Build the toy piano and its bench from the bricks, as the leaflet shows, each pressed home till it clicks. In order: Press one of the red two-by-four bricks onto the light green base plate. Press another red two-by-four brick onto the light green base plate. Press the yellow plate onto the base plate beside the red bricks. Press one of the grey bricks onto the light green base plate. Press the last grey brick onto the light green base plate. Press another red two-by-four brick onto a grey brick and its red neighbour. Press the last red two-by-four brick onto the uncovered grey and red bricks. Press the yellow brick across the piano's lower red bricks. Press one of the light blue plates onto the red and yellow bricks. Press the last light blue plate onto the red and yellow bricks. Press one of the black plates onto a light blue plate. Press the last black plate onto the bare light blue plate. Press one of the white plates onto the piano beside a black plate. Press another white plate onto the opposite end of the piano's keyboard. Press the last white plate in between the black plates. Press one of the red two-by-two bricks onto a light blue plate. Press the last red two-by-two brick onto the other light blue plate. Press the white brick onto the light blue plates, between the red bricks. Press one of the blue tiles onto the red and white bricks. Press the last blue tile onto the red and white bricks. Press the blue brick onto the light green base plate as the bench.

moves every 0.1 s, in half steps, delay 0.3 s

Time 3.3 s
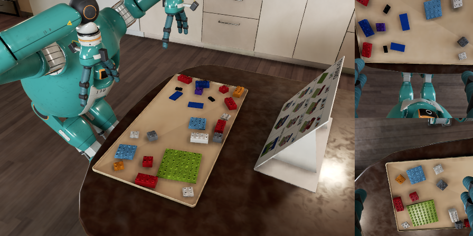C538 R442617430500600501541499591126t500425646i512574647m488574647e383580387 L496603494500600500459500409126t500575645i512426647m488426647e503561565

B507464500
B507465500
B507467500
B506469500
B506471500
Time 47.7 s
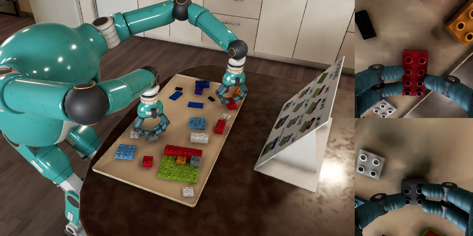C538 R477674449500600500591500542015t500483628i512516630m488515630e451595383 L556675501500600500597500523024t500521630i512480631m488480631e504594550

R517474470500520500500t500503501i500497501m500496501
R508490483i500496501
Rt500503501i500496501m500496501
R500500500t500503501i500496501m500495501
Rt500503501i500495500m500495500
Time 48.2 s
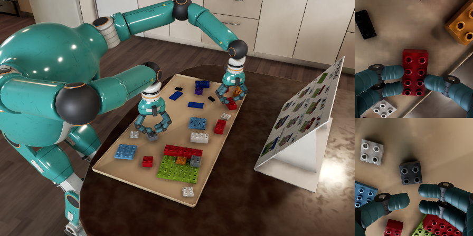C538 R480668444500600501595500531009t500486628i512513630m488513630e448592379 L556675501500600500597500523024t500521630i512480631m488480631e504594550

R500500500t500504500i500495500m500495500
Rt500504500i500495500m500496500
Rt500504500m500497500
Rt500500499i500499499m500499499
Rt500502498i500497498m500497498
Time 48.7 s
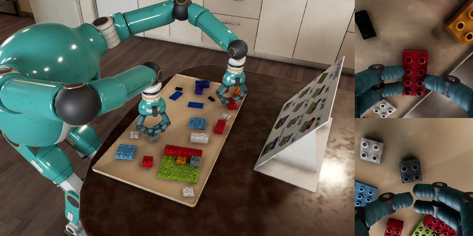C538 R480668444500600501595500531000t500492629i512506631m488506631e448592379 L556675501500600500597500523024t500521630i512480631m488480631e504594550

Rt500504497i500496497m500495497
Ri500496498
hold
R500490500t500500499i500501500m500501500
R500478500t500492501i500509501m500509501
R500468500t500486503i500512501m500512501
R500464500t500486502i500515501m500516501
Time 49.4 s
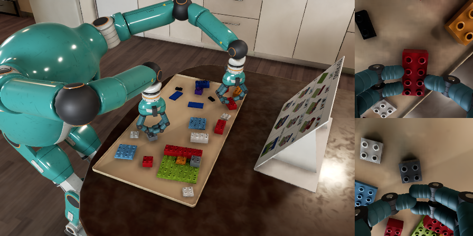C538 R480667444500600501595500531000t500494628i512503629m488503629e448591379 L556675501500600500597500523024t500521630i512480631m488480631e504594550

R500468500
R500480500
R500492500i500503500
R500498500
hold
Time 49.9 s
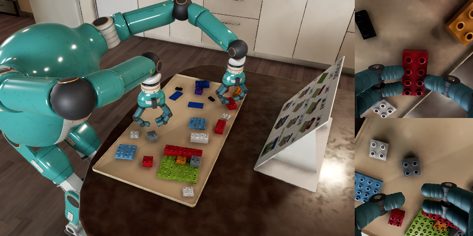C538 R480659444500600501595500531022t500479630i512519631m488519631e446588378 L556675501500600500597500523024t500521630i512480631m488480631e504594550

hold
R496510504500498500500
R493520511500494500500
R492530517500490500500
R490534521500490500500
R492530519500490500500
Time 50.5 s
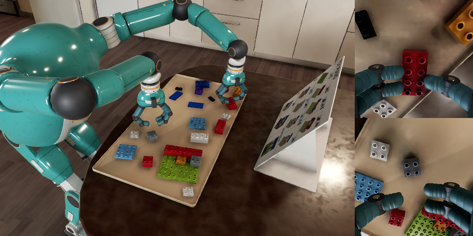C538 R479661445500600500594500533024t500479630i512520630m488520631e447589379 L556675501500600500597500523024t500521630i512480631m488480631e504594550

R493522513500492500500
R495512507
R498504502
Re500494504
hold
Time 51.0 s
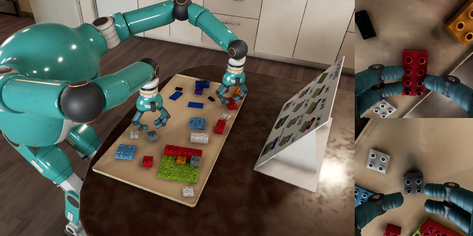C538 R477668449500600500592500540024t500479630i512520630m488520631e450592382 L556675501500600500597500523024t500521630i512480631m488480631e504594550

hold
R500518500
R502534498
R502532498
R500518500
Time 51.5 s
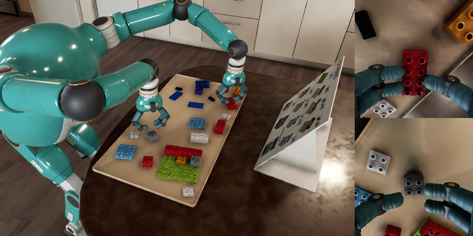C538 R477669450500600500592500540024t500479630i512520630m488520631e450593382 L556675501500600500597500523024t500521630i512480631m488480631e504593550

R498508502
R500502500
hold
hold
R500502500t500506500i500496500m500496500
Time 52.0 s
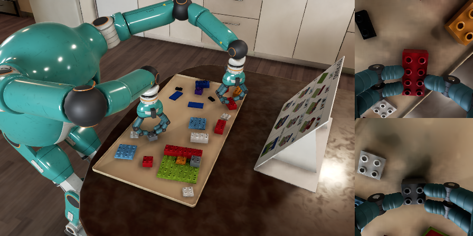C538 R477674449500600500592500540024t500479630i512520630m488520631e451596382 L556675501500600500597500523024t500521630i512480631m488480631e504593550

R500504500t500507500i500495500m500495500
R500504500m500495500
Rt500499499i500499500m500499500
Rt500502498i500498499m500498499
R500500500t500504497i500497498m500497498
R500492500t500505497i500496498m500496498
R502484498
R507474487500506498500t500506497i500495498m500495498
